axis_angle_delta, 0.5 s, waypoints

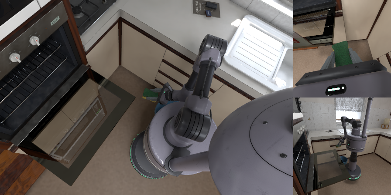R 268 -196 799, 69 10 -72, 14 -99 0, 51. Camera 163 286 1939, 9 -37 -93, -84 -53 13

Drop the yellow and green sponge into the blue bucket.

position: -6.6 -7.0 -8.0; rotation: -0.01 0.06 -1.00 17.0; gripper: 4.9
